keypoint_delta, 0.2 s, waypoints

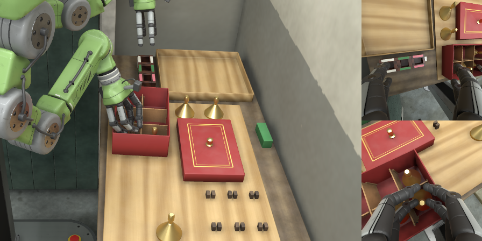R -43 896 1115, 44 87 -21, -42 -1 -91, 4, tips 19 -10 146, 18 11 146, -18 15 146, -18 -15 146. L -24 804 1478, 17 95 -27, -3 -27 -96, 126, tips 18 74 147, 18 -74 147, -18 -74 147, -18 74 147. Base. Camera 1762, 7 61 79, 99 -11 0

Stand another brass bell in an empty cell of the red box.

R500500498507500519494500488t500491501i500508501m500502500r500498500 L500499500497501500501500500
